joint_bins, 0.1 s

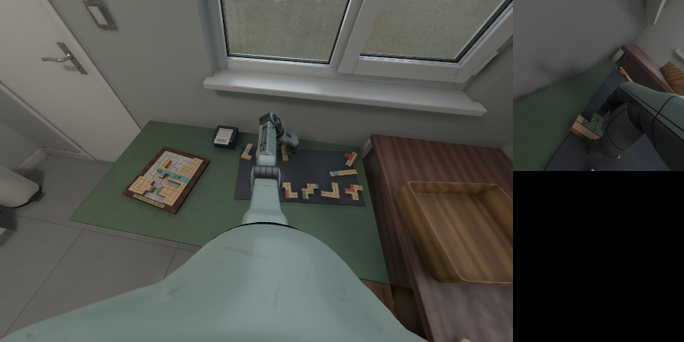R joints -3 49 43 -37 -88 84, 789 -80 29, 0 0 -100, 16 -99 0, 33, tips 19 20 149, 19 92 150, 8 52 89, -13 49 79. Torso joints 544. Base. Camera 102 9 781, 57 7 -82, 13 -99 0

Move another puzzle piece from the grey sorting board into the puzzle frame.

128 128 128 128 128 128 37 128 132 127 129 124 127 128 128 128 128 128 128 128 128 128 128
